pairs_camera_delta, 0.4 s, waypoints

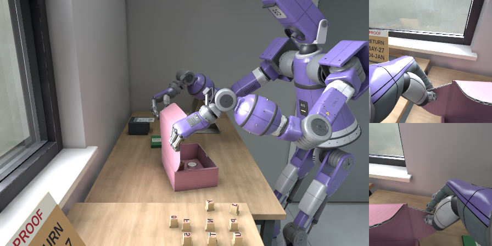R -111 -31 1249, -5 97 -22, -100 -4 6, 0, tips 15 38 123, 22 50 124, 3 53 126, -13 57 121. L -26 66 953, -32 68 66, 81 -16 56, 0, tips 14 -39 124, 17 -51 124, 4 -53 125, -12 -57 121. Base. Camera 569, 2 -95 -31

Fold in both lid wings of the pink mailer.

R: position x=+6 y=+0 z=+2 rotation rx=-1.7 ry=+5.3 rz=+2.2 grip=+1 thumb thumb_x=+3 thumb_y=+24 thumb_z=-11 index index_x=-2 index_y=-10 index_z=-6 middle middle_x=+2 middle_y=-10 middle_z=-5 ring ring_x=+1 ring_y=-2 ring_z=-1 | L: position x=+6 y=+1 z=+1 rotation rx=+1.4 ry=-5.8 rz=-0.8 thumb thumb_x=+4 thumb_y=-26 thumb_z=-12 index index_x=+2 index_y=+13 index_z=-6 middle middle_x=+1 middle_y=+9 middle_z=-5 ring ring_x=+0 ring_y=+3 ring_z=-1 | base forward=+0 left=+0 turn_left=+0.0
